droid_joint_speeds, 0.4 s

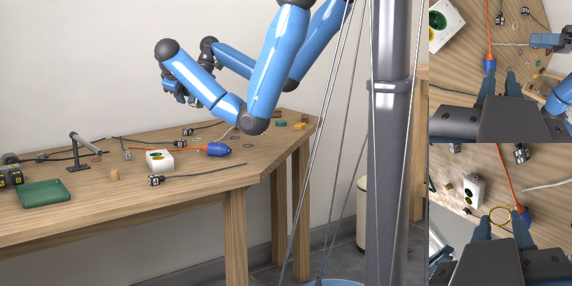R joints 0 28 88 36 -112 28, 586 -93 175, 0 55 -84, -22 -82 -53, 37. L joints 4 15 117 46 -111 19, 517 98 237, 22 -65 -73, -11 -76 64, 20. Torso joints 670. Base. Camera -458 1621 573, 48 -84 -27, -87 -48 -5

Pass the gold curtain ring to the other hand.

[-0.38, 0.13, -0.22, 0.14, 0.04, 0.94, 0.65, 0.20, -0.18, 0.24, -0.08, 0.10, 0.17, 0.79, 0.000, 0.000, 0.000, 0.000]
